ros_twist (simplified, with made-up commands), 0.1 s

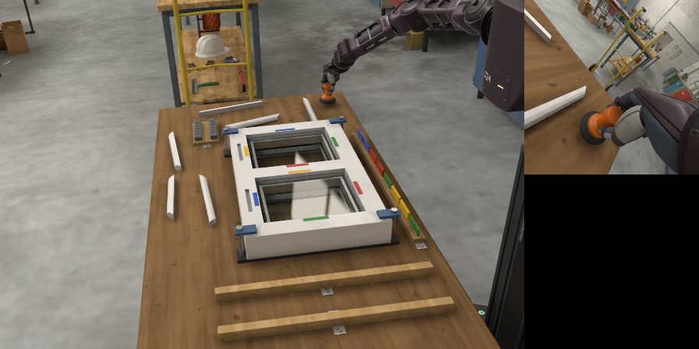R 342 -695 893, 1 -3 -100, 26 -96 3, 11, tips 16 26 104, 22 53 106, 4 47 104, -9 36 47, -18 35 43. Base. Camera 747 1107 1675, -7 -85 -52, -99 11 -5

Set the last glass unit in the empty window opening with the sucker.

twist: {linear: {x: 0.000, y: 0.000, z: 0.000}, angular: {x: 0.00, y: 0.00, z: 0.00}}
gripper: {position: 0.000}
thumb: {thumb_x: 0.000, thumb_y: 0.000, thumb_z: 0.000}
index: {index_x: 0.000, index_y: 0.000, index_z: 0.000}
middle: {middle_x: 0.000, middle_y: 0.000, middle_z: 0.000}
ring: {ring_x: 0.000, ring_y: 0.000, ring_z: 0.000}
little: {little_x: 0.000, little_y: 0.000, little_z: 0.000}
cmd_vel: {linear: {x: 0.000, y: 0.000}, angular: {z: 0.00}}
